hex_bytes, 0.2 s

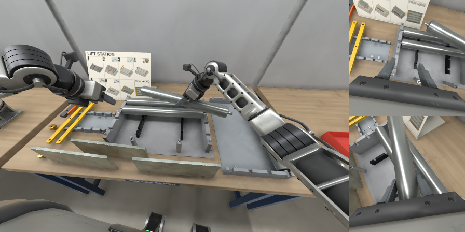R 32 351 444, -53 81 24, 41 0 91, 50. L -262 271 340, 7 84 55, 99 0 -13, 60. Base. Head 11 46. Camera 502, 0 72 70, 100 0 0

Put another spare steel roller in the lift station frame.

9476188C4919809693A3C800800800800800800756800800800800800
